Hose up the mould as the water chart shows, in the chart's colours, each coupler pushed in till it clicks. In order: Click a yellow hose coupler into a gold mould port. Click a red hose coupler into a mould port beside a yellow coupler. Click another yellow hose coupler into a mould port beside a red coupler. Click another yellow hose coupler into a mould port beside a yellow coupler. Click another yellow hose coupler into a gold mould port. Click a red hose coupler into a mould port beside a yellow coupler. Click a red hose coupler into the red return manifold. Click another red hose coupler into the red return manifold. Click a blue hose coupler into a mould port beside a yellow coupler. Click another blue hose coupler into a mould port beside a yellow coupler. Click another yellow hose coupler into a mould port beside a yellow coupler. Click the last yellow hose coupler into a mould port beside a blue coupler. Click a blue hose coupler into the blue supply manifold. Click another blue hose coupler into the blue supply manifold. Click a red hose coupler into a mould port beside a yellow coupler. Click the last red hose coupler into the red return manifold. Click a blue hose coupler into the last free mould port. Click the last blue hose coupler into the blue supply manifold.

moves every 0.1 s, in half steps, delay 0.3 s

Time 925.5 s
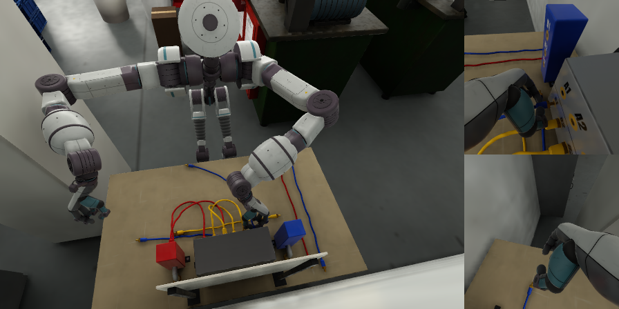C556 R378715317545579458411542484016t524533633i525584635m509554593e316665442 L528749321480582446410463478001t524458632i527428635m509444579e593653410

hold
L501498492
Lt505482491i504518489
hold
hold
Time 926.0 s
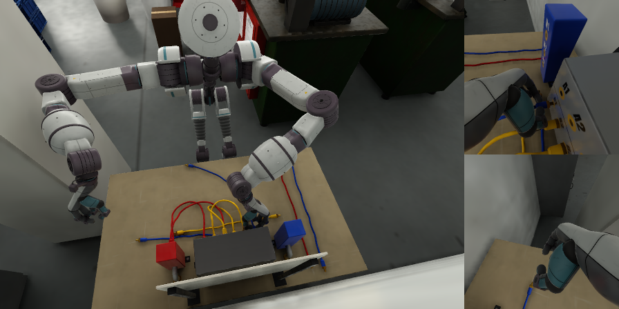C556 R378714318545579457411542484016t524533633i525584635m509554593e316665442 L528750320480582446410463478001t523458632i527428635m509444579e593654410

hold
hold
L502500490
L503500484e493494497
L504500478
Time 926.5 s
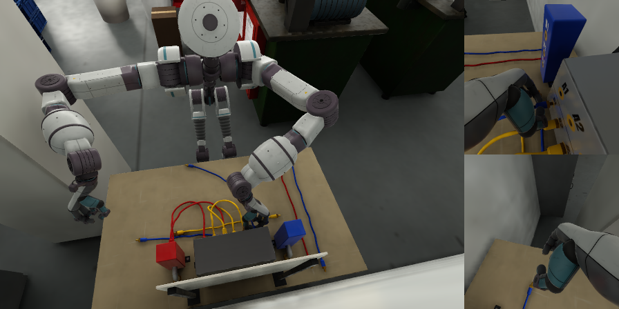C556 R378714318545579457411542484016t524533633i525584635m509554593e316665442 L528749320480582446410463478001t524458632i527428635m509444579e593654410

L504498478
L504498476
L504494476t504481491
L504498480
L505500483
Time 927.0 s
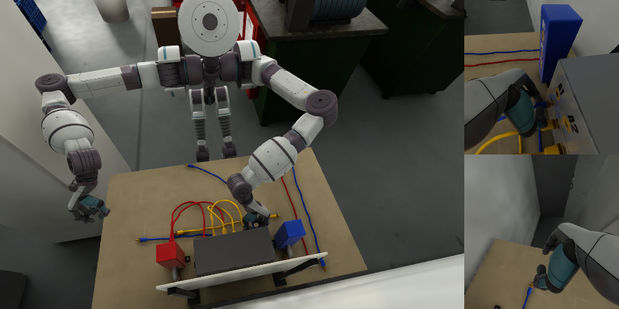C556 R378714318545579457411542484016t524533633i525584635m509554593e316665442 L529749318480582446410463478001t523458632i527428635m509444579e592653409

L505504483
L505508483
hold
L503506482
L501502482
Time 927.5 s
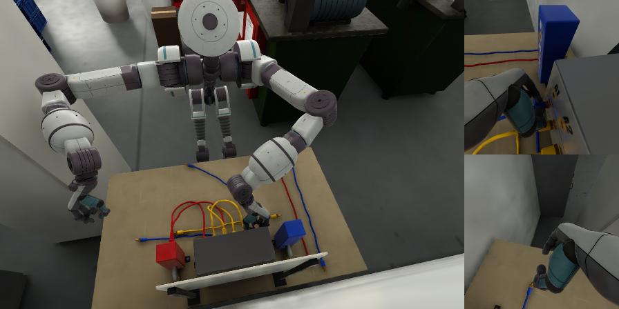C556 R378714318545579457411542484016t524533633i525584635m509554593e316665442 L529749317480581446410463478001t521457632i527428635m509444579e592654409

L501500484
L502500488
L503502493
L502502498
L500502502
hold
L500502500
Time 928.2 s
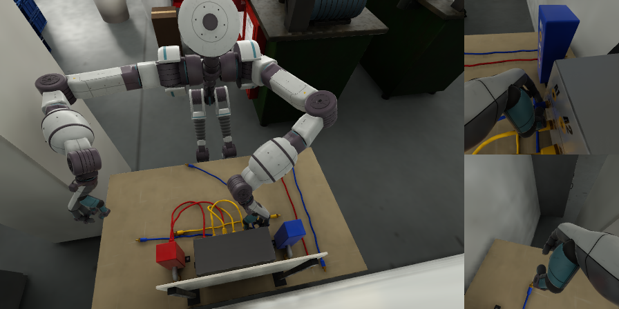C556 R378714318545579457411542484016t524533633i525584635m509554593e316665442 L529749317480581446410463478001t521457632i527428635m509444579e592654409

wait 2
Lt502490496i502510495
Lt499500500i500501500
Lt500501500i500499500
hold
Lt501500500i500499500
Lt501501500i500499500
Lt500505501i499495500m500500501
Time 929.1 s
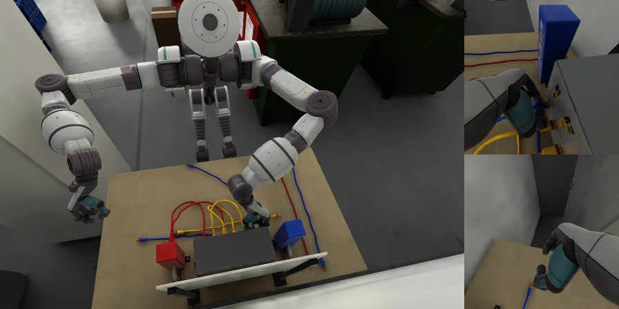C556 R378714318545579457411542484016t524533633i525584635m509554593e316665442 L529749317480582446410463478003t522459632i527427635m509444579e592653409

Lt501510501i498489500m500501506
Lm500502509
Lt501504500i499495500m500502509
Lt501499500m500500507
Li500501500m500499505
hold
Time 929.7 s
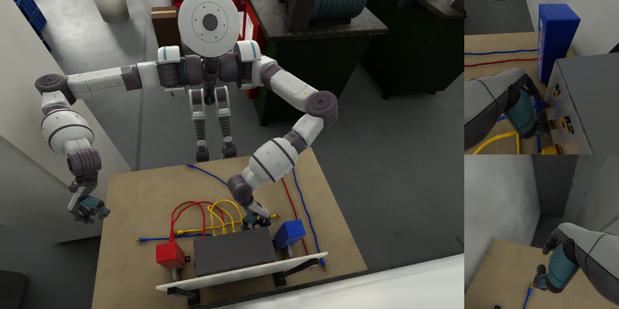C556 R378715317545579458411542484016t524533633i525584635m509554593e316665442 L529749317480582446410463478017t523469633i525416635m509446586e592654409

hold
Lm500500501
hold
R497500506 L502498502
R487500514 L503492505
R474500532 L503482515
R458500551 L501470527
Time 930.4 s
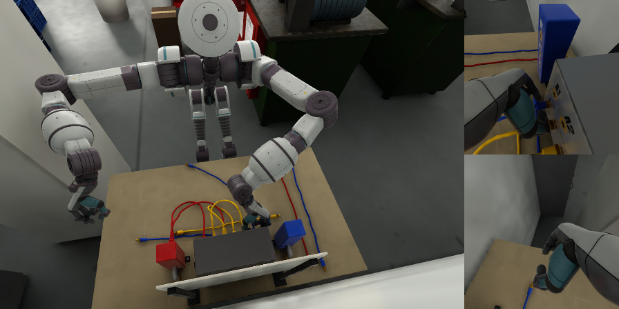C556 R378714317545579457411542484016t524533633i525584635m509554593e316665442 L529749317480582446410463478015t524467633i525416635m509446593e592654409

R440500570 L494458542500502500500
R429498582 L482446554502506498500
R424498589 L464438560503514496500e510450520
R421500593e478560614 L439436562503524494500e497446514
R427502586 L417436553501534492500e483446505
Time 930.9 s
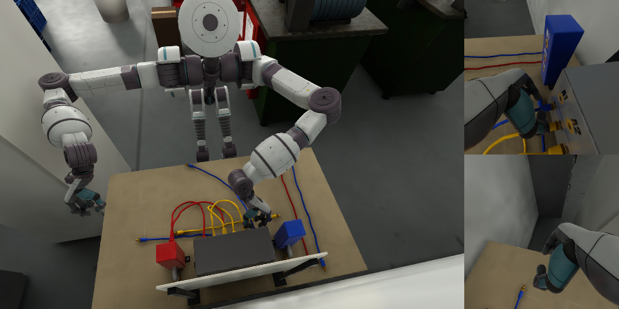C556 R370715327544579457411542484016t524533633i525584635m509554593e311670453 L529744322479581446410463478015t524467633i525416635m509446593e595650412

R435504575 L397442539502544490500e465452493
R448500557e496522575 L384450519500550488500e450460482
R464502540 L381468504500554488500e445470477
R479500523 L378482491498558489500e440482472
L373494482496562489500e437490470
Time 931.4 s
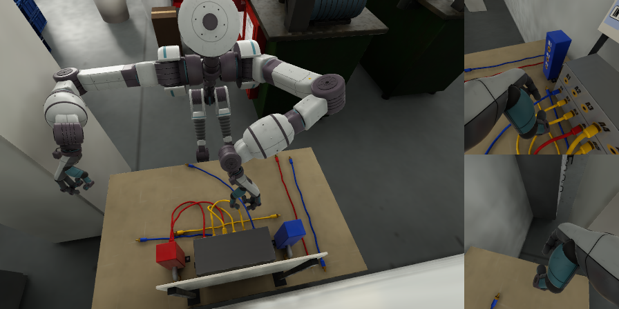C556 R352714349545578457411542483016t524533633i525584635m509554593e306684481 L512727337472583452405468501015t524467633i525416635m509446593e593637414

L368500475494564489500e435502467
L367502473494564491500e435504469
L367502473491562492500e434506471
R500500500 L369500471489562494500e438508474
L369502471489564494500
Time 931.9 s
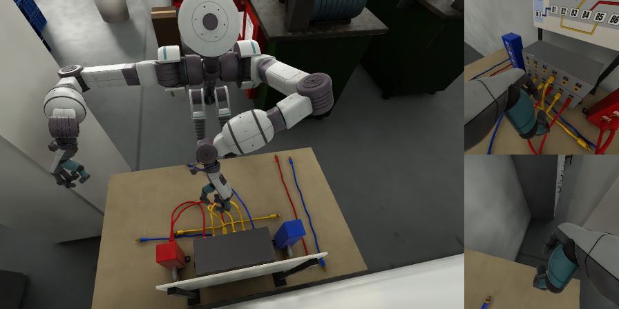C556 R346714355545579457411542484016t524533633i525584635m509554593e306686488 L480723335461586467415480549015t524467633i525416635m509446593e577633407

L367502471489564496500
L369504471488562498500e441524477
L375510472488558500500e441530477
L392528478487550502500e449538478
L418552482489540502500e458558476
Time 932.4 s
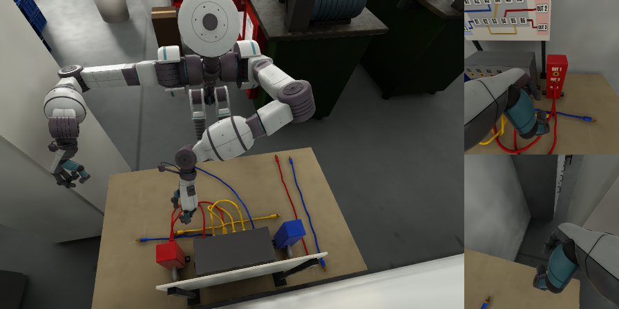C556 R346714355545579457411542484016t524533633i525584635m509554593e306686488 L445723329454588485453491588015t524467633i525416635m509446593e559636400

L447582488493526503500e470568478
L475604491497514504500
L493610497
L500596498
L502572500498500502500
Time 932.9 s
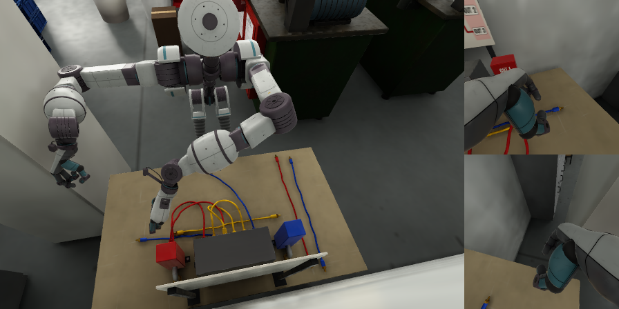C556 R346715355545579457411542484016t524533633i525584635m509554593e306685488 L421730325452588496490499599015t524467633i525416635m509446593e545646394

L502548500
L500526500
hold
hold
hold
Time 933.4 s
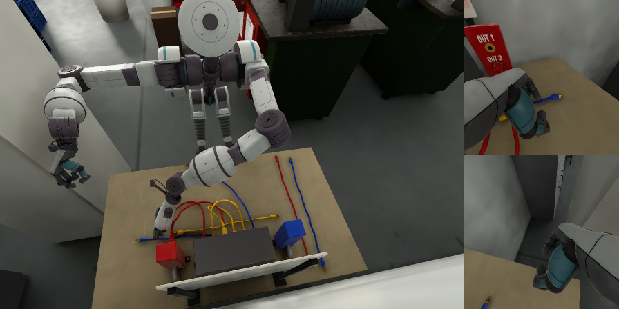C556 R346715355545579457411542484016t524533633i525584635m509554593e306686488 L420753325451587497494500600015t524467633i525416635m509446593e544662391

hold
L493502493e490494500
L485506485e482504499
L471512472500498500500e476538496
L462518462e473576493
L456522455e468592496
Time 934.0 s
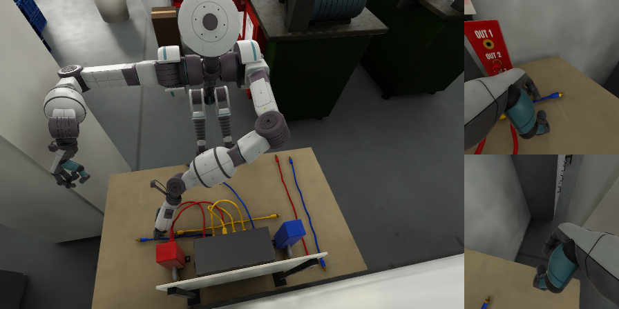C556 R346715355545579457411542484016t524533633i525584635m509554593e306685488 L419755325451587497494500600015t524467633i525416635m509446593e543663391

L456520453e462590499
L461524460e463584503
L469528470498498502500e470578507
L481530482e482572509
L491534492e494568511
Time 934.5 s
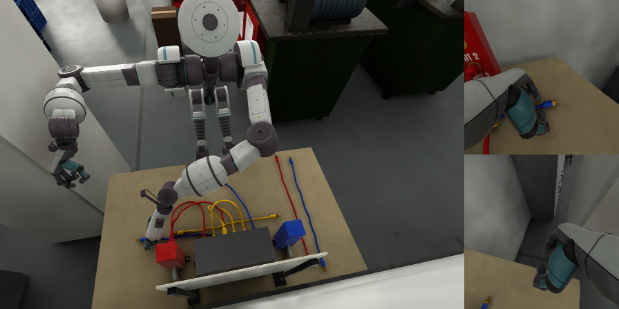C556 R346714355545579457411542484016t524533633i525584635m509554593e306686488 L410759314451587497493500600015t524467633i525416635m509446593e535679390

L498530498e502558511
L502522500e503540507
L500522500500498500500t499501501e499526504
Le499516504
Lt498502502
